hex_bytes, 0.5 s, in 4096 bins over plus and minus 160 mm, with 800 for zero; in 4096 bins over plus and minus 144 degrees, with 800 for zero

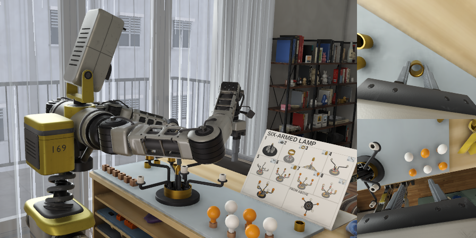R 167 346 1230, 0 100 0, 64 0 -77, 60. L 3 573 1805, 10 98 15, 84 0 -55, 32. Base. Camera 613, 1 18 98, 100 -3 0

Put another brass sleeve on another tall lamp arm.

8008008008008008007396EAAC54177FA7FF831FFF800800800
